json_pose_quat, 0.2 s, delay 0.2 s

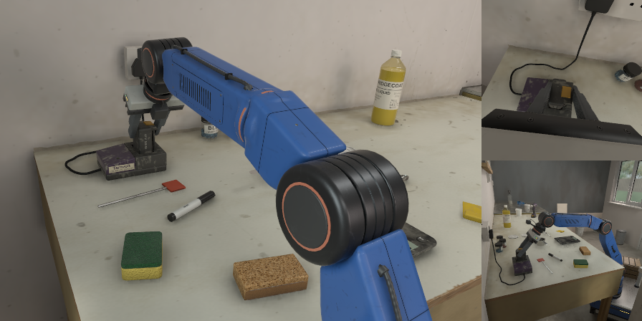R 997 -711 93, 46 -45 -76, -70 -71 0, 51. Camera 516 187 466, 22 -89 -41, -96 -27 6
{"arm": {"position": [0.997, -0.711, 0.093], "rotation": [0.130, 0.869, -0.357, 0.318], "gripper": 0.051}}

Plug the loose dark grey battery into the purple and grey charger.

{"arm": {"position": [0.997, -0.712, 0.071], "gripper": 0.041}}
